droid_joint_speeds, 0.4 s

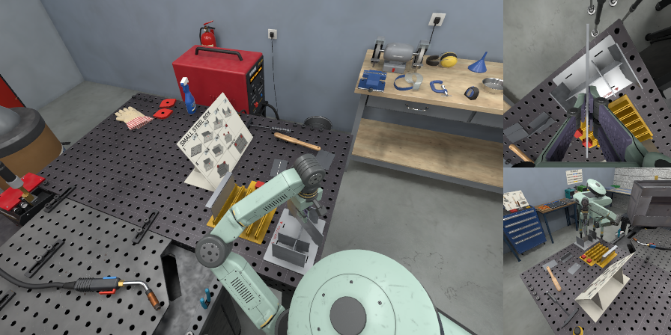R joints -5 116 49 104 54 115 80, 425 -296 194, 3 -6 -100, 29 95 -5, 3. Torso joints 604. Base. Camera 157 178 1001, 50 -47 -72, -73 -68 -7

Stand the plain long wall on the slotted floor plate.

[0.52, -0.01, 0.06, 0.09, -0.10, -0.01, 0.62, 1.00, 0.001, 0.000, 0.000, 0.000]
